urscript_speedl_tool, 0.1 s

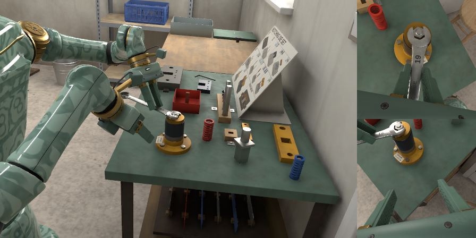R -76 403 662, 40 77 50, 78 0 -62, 74. L -41 422 854, 40 84 -37, -66 -1 -75, 21. Base. Camera 535, 3 48 88, 100 -7 0

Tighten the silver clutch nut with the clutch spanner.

speedl(in_tool([0.000, 0.000, 0.000, 0.00, 0.00, 0.00]), a=5) # right
rq_move(84) # right
speedl(in_tool([-0.003, -0.015, -0.001, -0.14, 0.04, 0.20]), a=5) # left
rq_move(255) # left
set_base([0.000, 0.000, 0.00])
